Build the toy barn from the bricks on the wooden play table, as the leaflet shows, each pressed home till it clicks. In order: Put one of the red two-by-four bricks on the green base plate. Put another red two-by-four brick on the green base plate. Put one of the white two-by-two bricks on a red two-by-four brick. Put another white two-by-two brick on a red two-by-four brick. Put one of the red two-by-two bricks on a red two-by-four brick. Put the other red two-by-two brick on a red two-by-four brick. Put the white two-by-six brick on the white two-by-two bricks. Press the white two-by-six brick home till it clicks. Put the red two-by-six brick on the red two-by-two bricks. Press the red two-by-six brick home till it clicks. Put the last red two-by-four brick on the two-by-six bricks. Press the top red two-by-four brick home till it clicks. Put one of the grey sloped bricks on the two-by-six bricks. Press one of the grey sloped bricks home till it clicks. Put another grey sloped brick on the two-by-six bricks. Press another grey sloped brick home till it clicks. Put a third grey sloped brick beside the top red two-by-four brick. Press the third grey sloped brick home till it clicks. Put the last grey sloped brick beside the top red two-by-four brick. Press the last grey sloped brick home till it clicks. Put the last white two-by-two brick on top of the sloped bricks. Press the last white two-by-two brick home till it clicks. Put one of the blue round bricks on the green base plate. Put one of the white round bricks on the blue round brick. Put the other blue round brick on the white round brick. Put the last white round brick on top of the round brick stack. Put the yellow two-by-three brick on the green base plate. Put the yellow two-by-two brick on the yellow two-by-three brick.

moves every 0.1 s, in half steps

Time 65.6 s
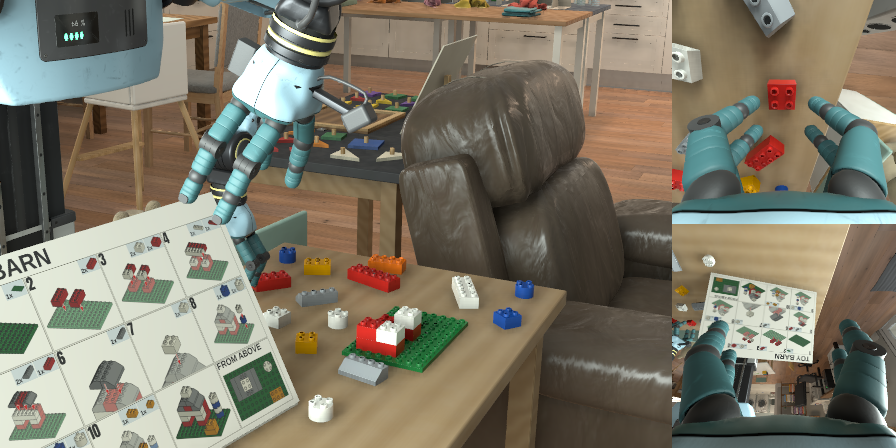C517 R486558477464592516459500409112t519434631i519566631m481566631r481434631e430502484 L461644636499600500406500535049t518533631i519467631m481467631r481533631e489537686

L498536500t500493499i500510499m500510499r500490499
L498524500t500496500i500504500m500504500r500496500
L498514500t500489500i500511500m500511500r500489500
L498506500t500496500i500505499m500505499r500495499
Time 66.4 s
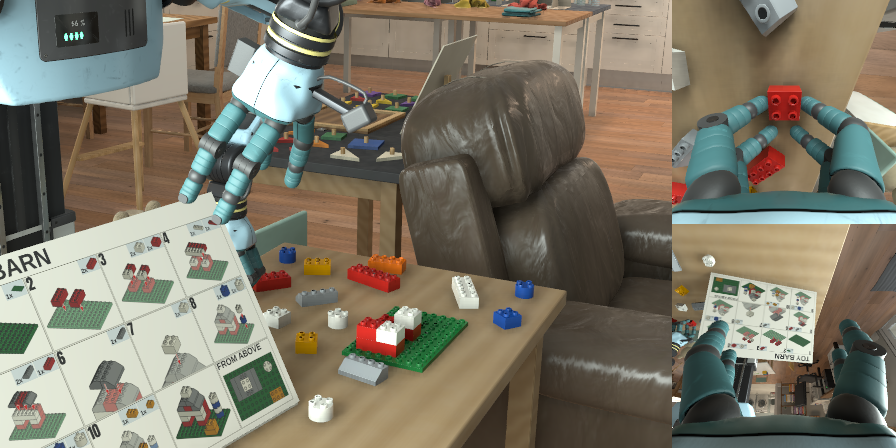C517 R486558477464592516459500409112t519434631i519566631m481566631r481434631e430502484 L461648636500600500407500535030t518523631i519477631m481484630r481515630e490541683

Lt500479492i500532486m500525487r500475487
Lt500469484i500544472m500538473r500462472
Lt500472486i500541474m500527480r500473480
L498496500t500473487i500541476m500524483r500476483
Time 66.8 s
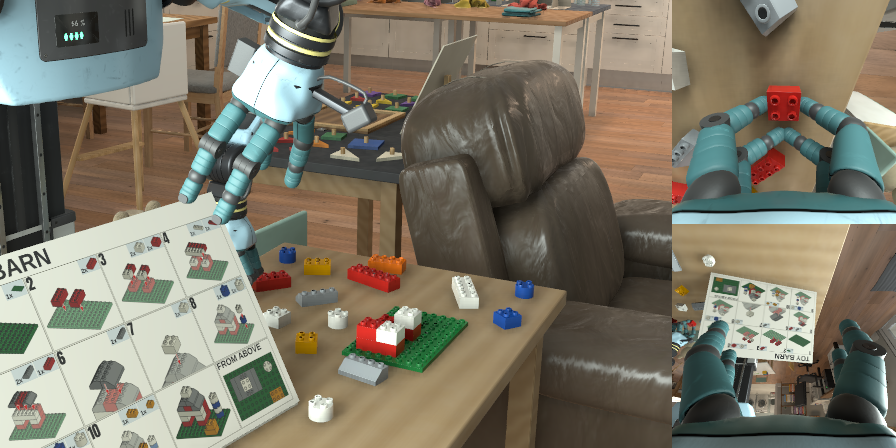C517 R486558477464592516459500409112t519434631i519566631m481566631r481434631e430502484 L461648636500600500407500535024t518520629i519479630m481495626r481505626e490541683

L498480500t500474489i500540477m500523485r500477485
L504462496500498500500t500475489i500539478r500478485
L529442483500482500500m500522486r500478485
L559434468500464500500t500476490i500538480m500521487r500479487
